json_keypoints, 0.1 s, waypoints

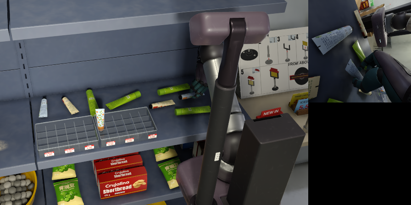R 541 -49 885, 1 54 -84, -100 -3 -4, 12, tips 15 26 124, 15 62 125, 7 43 66, -10 40 59, -21 40 53. Base. Camera -769 577 1967, 74 -25 -62, -29 -96 4
{"arm": {"points": [538.9, -113.9, 985.7, 556.4, -49.0, 885.1, 524.7, -49.9, 884.0], "thumb": [15.3, 26.1, 123.9], "index": [15.3, 62.3, 125.2], "middle": [6.8, 43.5, 66.4], "ring": [-9.6, 39.8, 58.7], "little": [-21.0, 39.8, 53.1]}, "base": [0.0, 0.0, 0.000]}

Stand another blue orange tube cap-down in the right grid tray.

{"arm": {"points": [551.2, -65.1, 1014.1, 553.2, -12.1, 906.0, 538.3, -24.6, 901.5], "thumb": [16.1, 36.8, 121.5], "index": [17.2, 51.9, 122.2], "middle": [6.8, 43.5, 63.9], "ring": [-9.6, 40.8, 57.2], "little": [-21.0, 40.7, 51.5]}, "base": [-0.8, 0.2, 0.000]}
